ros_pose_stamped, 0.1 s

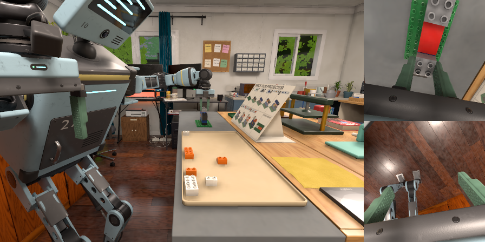R 404 -299 1002, -1 0 -100, 0 -100 0, 110. L 373 618 908, 0 -1 -100, 91 41 0, 30. Base. Camera 689 -438 1097, -39 89 -24, 91 41 1
right_pose: {position: {x: 0.4040, y: -0.2987, z: 1.0021}, orientation: {x: -1.000, y: 0.000, z: 0.004, w: 0.002}}
right_gripper: {position: 0.1100}
left_pose: {position: {x: 0.3734, y: 0.6184, z: 0.9077}, orientation: {x: 0.543, y: 0.840, z: -0.003, w: 0.001}}
left_gripper: {position: 0.0304}
base: {forward: 0.0000, left: 0.0000, turn_left: 0.000}

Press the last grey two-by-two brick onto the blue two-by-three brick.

right_pose: {position: {x: 0.4040, y: -0.2986, z: 1.0023}, orientation: {x: -1.000, y: 0.000, z: 0.003, w: 0.002}}
left_pose: {position: {x: 0.3730, y: 0.6198, z: 0.9067}, orientation: {x: 0.542, y: 0.840, z: -0.003, w: 0.001}}
left_gripper: {position: 0.0001}
